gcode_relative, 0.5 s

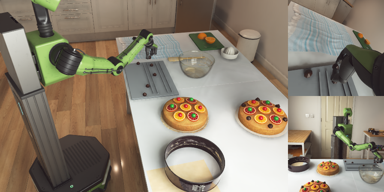R 697 7 49, -6 -3 -100, 91 41 -7, 9, tips 17 28 107, 18 60 108, 7 44 67, -10 41 59. Base. Camera -296 -1197 907, 49 63 -61, 79 -62 0

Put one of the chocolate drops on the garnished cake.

G91 G1 X-16.1 Y-88.1 Z42.3 A-2.7 B3.5 C-9.9 S5.4
